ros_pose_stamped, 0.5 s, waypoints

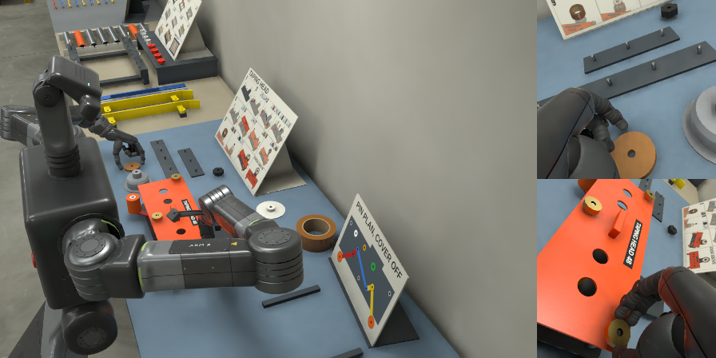R 296 40 120, 0 0 -100, 13 99 0, 25, tips 9 26 124, 24 66 125, 6 66 125, -10 43 56, -22 42 51. L 204 657 18, 3 -34 -94, -100 -8 0, 40, tips 15 -9 124, 15 -84 126, 6 -43 74, -10 -40 66, -21 -39 60. Base. Camera 11 -1030 1063, 32 76 -56, 92 -39 1
right_pose: {position: {x: 0.2959, y: 0.0405, z: 0.1195}, orientation: {x: 0.067, y: 0.998, z: -0.001, w: 0.001}}
right_gripper: {position: 0.0247}
right_thumb: {thumb_x: 0.0092, thumb_y: 0.0262, thumb_z: 0.1239}
right_index: {index_x: 0.0236, index_y: 0.0656, index_z: 0.1250}
right_middle: {middle_x: 0.0060, middle_y: 0.0662, middle_z: 0.1249}
right_ring: {ring_x: -0.0101, ring_y: 0.0431, ring_z: 0.0561}
right_little: {little_x: -0.0219, little_y: 0.0419, little_z: 0.0506}
left_pose: {position: {x: 0.2036, y: 0.6570, z: 0.0181}, orientation: {x: 0.723, y: -0.669, z: 0.127, w: 0.117}}
left_gripper: {position: 0.0399}
left_thumb: {thumb_x: 0.0150, thumb_y: -0.0090, thumb_z: 0.1241}
left_index: {index_x: 0.0149, index_y: -0.0845, index_z: 0.1255}
left_middle: {middle_x: 0.0060, middle_y: -0.0433, middle_z: 0.0743}
left_ring: {ring_x: -0.0097, ring_y: -0.0401, ring_z: 0.0660}
left_little: {little_x: -0.0214, little_y: -0.0387, little_z: 0.0598}
base: {forward: 0.0000, left: 0.0000, turn_left: 0.000}

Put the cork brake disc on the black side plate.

right_pose: {position: {x: 0.2958, y: 0.0400, z: 0.1590}, orientation: {x: 0.068, y: 0.998, z: -0.002, w: 0.002}}
right_gripper: {position: 0.0439}
right_thumb: {thumb_x: 0.0149, thumb_y: 0.0175, thumb_z: 0.1240}
right_index: {index_x: 0.0238, index_y: 0.0760, index_z: 0.1251}
right_middle: {middle_x: 0.0060, middle_y: 0.0752, middle_z: 0.1249}
right_ring: {ring_x: -0.0100, ring_y: 0.0404, ring_z: 0.0641}
right_little: {little_x: -0.0208, little_y: 0.0396, little_z: 0.0584}
left_pose: {position: {x: 0.2032, y: 0.6571, z: 0.0135}, orientation: {x: 0.723, y: -0.669, z: 0.127, w: 0.117}}
left_gripper: {position: 0.0408}
left_thumb: {thumb_x: 0.0144, thumb_y: -0.0084, thumb_z: 0.1251}
left_index: {index_x: 0.0149, index_y: -0.0851, index_z: 0.1256}
left_middle: {middle_x: 0.0060, middle_y: -0.0431, middle_z: 0.0745}
left_ring: {ring_x: -0.0107, ring_y: -0.0401, ring_z: 0.0662}
left_little: {little_x: -0.0214, little_y: -0.0384, little_z: 0.0595}
base: {forward: 0.0001, left: 0.0001, turn_left: 0.000}
